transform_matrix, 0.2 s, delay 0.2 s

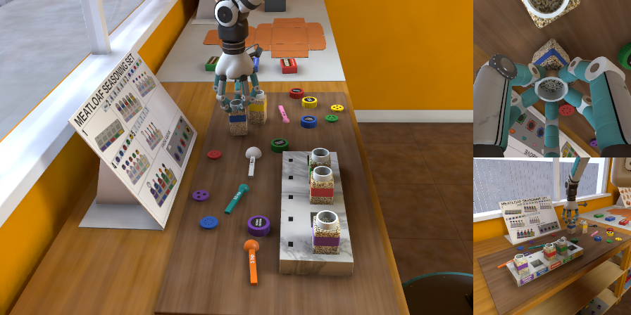R 653 -329 105, 0 0 -100, 14 99 0, 36, tips 0 -26 145, 24 -7 144, 12 18 143, -18 24 147, -23 -6 144. Base. Camera 671 837 660, -1 -85 -53, -100 4 -4
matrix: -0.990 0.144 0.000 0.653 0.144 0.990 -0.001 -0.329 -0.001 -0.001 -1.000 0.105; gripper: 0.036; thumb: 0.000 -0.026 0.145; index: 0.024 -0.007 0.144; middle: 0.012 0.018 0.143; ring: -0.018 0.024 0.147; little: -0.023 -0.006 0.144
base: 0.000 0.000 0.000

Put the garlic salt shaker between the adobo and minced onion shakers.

matrix: -0.988 0.155 0.002 0.623 0.155 0.988 -0.003 -0.242 -0.002 -0.002 -1.000 0.138; gripper: 0.022; thumb: 0.000 -0.004 0.132; index: -0.006 0.001 0.125; middle: -0.003 -0.004 0.126; ring: 0.006 -0.007 0.121; little: 0.006 0.002 0.125
